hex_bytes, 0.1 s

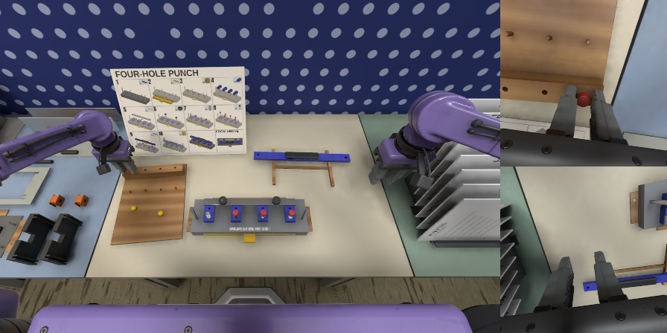R 323 501 290, 0 100 0, -100 0 0, 29. L -406 662 418, 0 100 0, -100 0 0, 22. Base. Head 0 57. Camera 718, 0 84 54, 100 0 0

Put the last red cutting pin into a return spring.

800800800800800800AE2800800800800800800FEC800800800800800
